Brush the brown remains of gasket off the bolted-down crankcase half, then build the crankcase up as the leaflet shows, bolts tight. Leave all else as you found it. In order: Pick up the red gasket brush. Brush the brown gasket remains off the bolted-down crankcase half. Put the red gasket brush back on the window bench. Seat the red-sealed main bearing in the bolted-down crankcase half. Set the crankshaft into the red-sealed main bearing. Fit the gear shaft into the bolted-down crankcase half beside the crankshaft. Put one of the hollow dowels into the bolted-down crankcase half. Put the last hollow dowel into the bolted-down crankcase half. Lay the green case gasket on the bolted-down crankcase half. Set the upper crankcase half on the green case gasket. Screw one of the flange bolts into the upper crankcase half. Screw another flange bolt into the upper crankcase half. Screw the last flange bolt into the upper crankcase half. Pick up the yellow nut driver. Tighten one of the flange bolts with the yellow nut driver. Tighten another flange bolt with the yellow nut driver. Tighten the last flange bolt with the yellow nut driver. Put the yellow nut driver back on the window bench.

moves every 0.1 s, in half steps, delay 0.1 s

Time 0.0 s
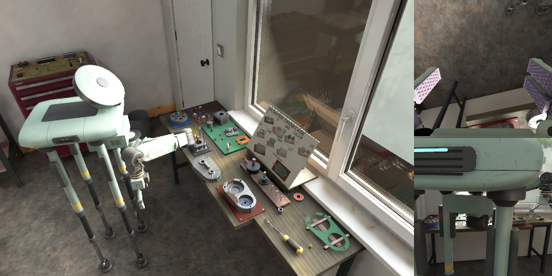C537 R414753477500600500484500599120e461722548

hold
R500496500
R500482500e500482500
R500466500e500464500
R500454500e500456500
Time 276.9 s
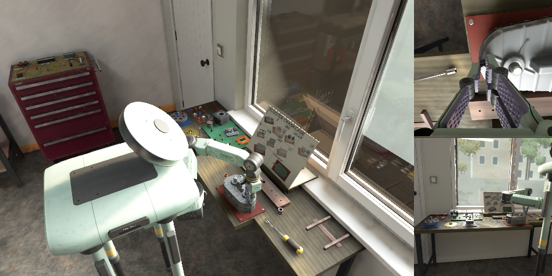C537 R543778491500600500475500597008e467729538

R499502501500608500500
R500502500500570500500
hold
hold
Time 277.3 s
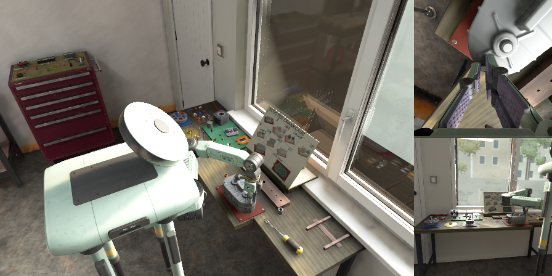C537 R542778491500600500546500589008e468734539

hold
R500500500500450500509
R500498500500400500500
R500498500500382500500
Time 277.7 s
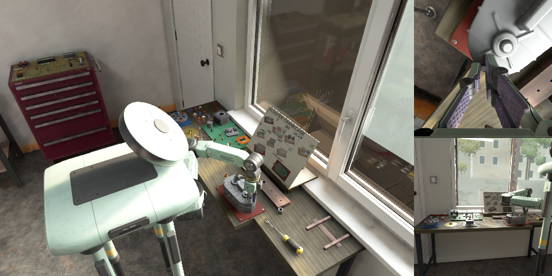C537 R542778491500600500534500594008e467733539

R503498503501380499500
R501500501500378500500
R500500500500382500500
R501500501500384500500
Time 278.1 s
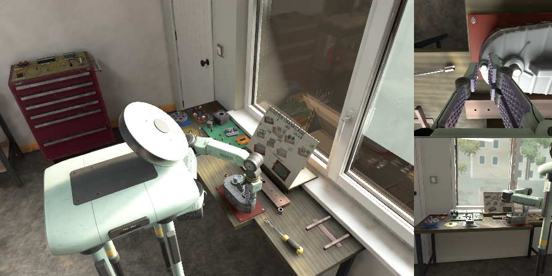C537 R543778491500600500447500585017e466725538

R501500501500382500500
R501500501500380500500
R501498501500378500500
R499498501500380500500
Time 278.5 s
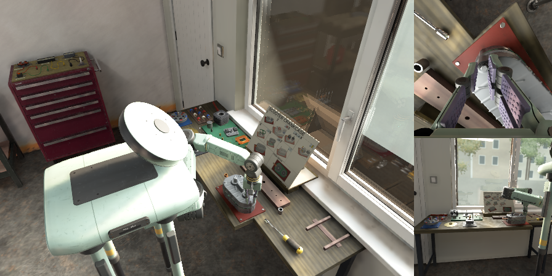C537 R543778491500600500401500513017e465717536

R499500501500380500500
R499500501501384499500e495474491
R499500501501382499500e493492498
R499500501499380499500e492492497
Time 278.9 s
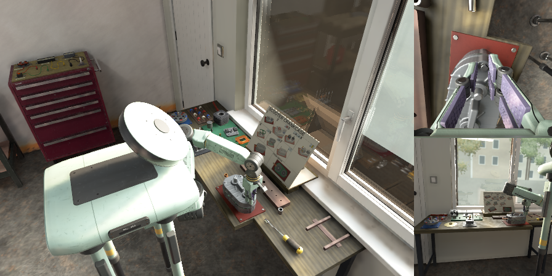C537 R543778492500600501429500430017e464709534

R500500500499380499500e497504500
R500500500500382500500e500500500
R499500499500382500500e500506503
R497500500500380500500e500494497
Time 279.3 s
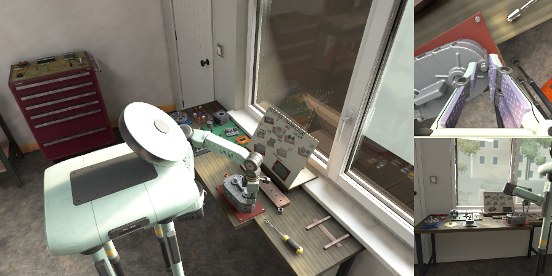C537 R543778492500600500510500401017e463709534

R499500499500380500500e499504501
R499500499500380500500e499496499
R499500499500380500491e500506503
R500500500500380500500e500498500
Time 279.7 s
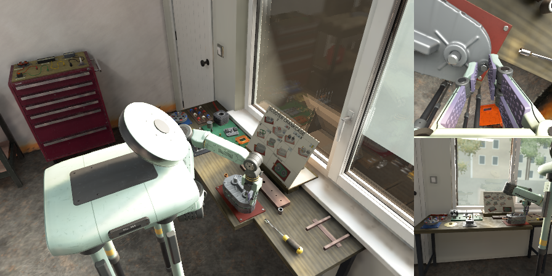C537 R542778491500600500584500446017e462709533

R501502499500398500500e500498500
R500502500500482500500
R500502500500570500500e504538513
R500500500500610500500
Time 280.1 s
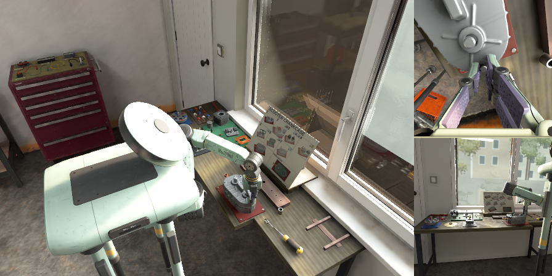C537 R542778491500600500600500501009e463710534

R499500501500618500500
R499500501500622500500
R499502501500620500500e508546509
R499502501501620501500
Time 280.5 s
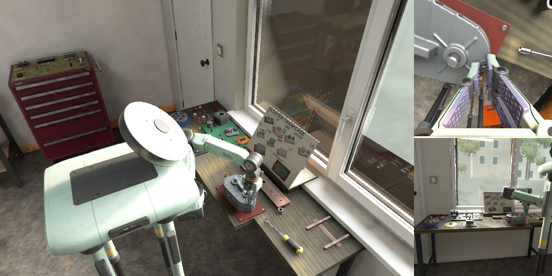C537 R542778491500600500566500425009e464719536

R499502501501616501500
R500502503499618501500
R500502503499620501500
R501500501500620500500
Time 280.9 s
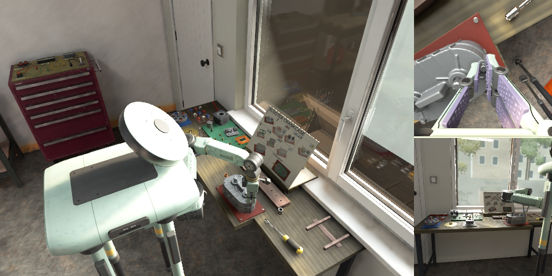C537 R543778491500600500483500401008e466727538

R501500501501618499500e506512500
R501500501501618499500e497480497
R501500501500618500500
R500500500501618501500
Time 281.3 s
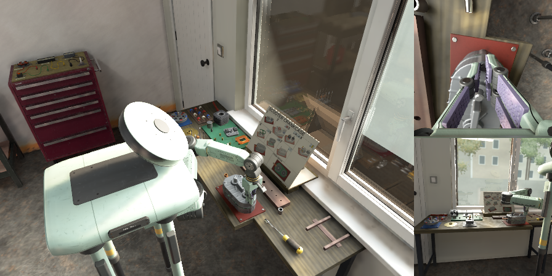C537 R543778491500600500412500452008e466729538

R500500500501618499500e503492497
R500500500500620500500e494484500
R500502500500620500500
R500502500500618500500e500500500
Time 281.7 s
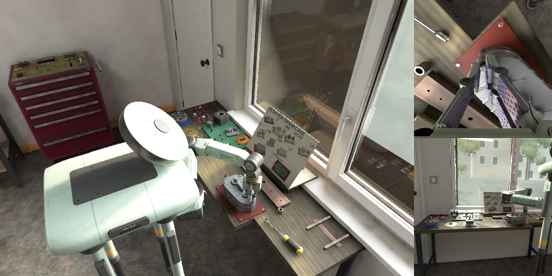C537 R543778491500600500408500539007e466729538

R500502500500618500500e497492500
R500502500500618500500
R500502500500618500500
R499502501501620499500
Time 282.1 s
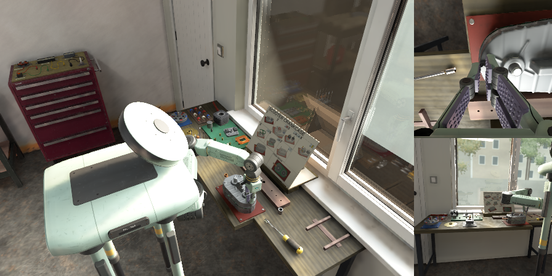C537 R543778491500600500473500596007e467730538

R499502501501610499500
R500502500500568500500
R500502500500522500500
hold
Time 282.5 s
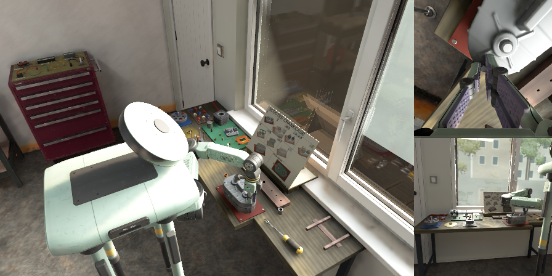C537 R542778491500600500546500589007e468736539

hold
R500500500500450500509
R501500501500400500500
R501500501500384500500
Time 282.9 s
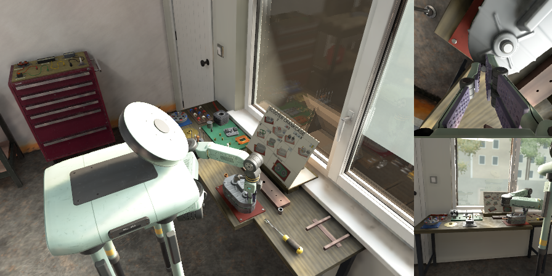C537 R542778491500600500533500594008e468735539

R503500500500380500500
R501498499500382500500
R500498500500382500500
R501500501500380500500
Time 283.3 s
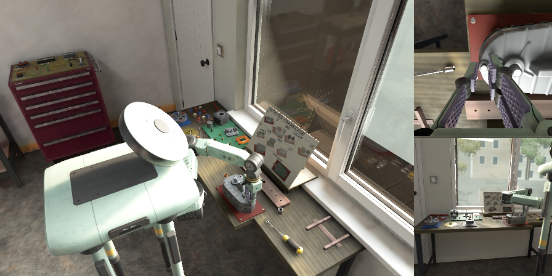C537 R543778491500600500448500585016e467728538

R501500501499380499500
R501500501499382499500
R500500503500384500500
R499500501500382500500
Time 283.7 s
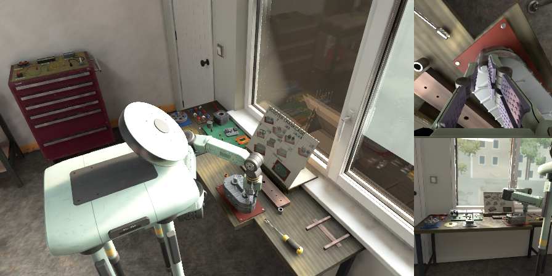C537 R543778491500600500401500511016e465720537

R499500501500382500500
R499500501500382500500
R500500500500384500500
R499500501500382500500e496488496
